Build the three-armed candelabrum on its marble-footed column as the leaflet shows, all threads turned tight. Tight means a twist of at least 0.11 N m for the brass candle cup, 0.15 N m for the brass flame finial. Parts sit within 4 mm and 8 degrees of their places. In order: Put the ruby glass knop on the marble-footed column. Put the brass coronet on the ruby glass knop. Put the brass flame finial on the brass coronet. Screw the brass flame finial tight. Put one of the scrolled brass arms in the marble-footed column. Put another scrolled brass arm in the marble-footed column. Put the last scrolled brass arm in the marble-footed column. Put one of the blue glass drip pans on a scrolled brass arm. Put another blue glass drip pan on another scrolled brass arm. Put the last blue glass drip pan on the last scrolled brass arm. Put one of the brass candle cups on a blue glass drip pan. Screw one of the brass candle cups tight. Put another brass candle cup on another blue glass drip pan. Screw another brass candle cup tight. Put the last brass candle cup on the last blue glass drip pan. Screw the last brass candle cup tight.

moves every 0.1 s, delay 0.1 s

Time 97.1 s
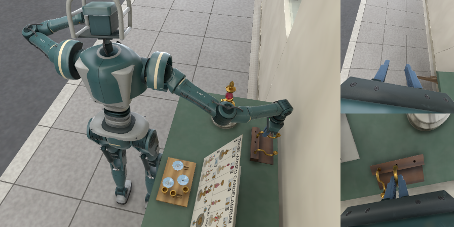C549 R614785462484599503521500598008e551717441 L400720599521581555593500464043e317694554

R500500500e496518506
Re496519508
Re496517509
Re496518511
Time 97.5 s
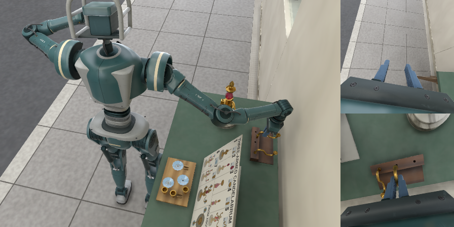C549 R614785462485599503521500598008e549726444 L400720599521581555593500464043e317694554

R500500500e497517513
Re497515513
Re498510510
R499500499
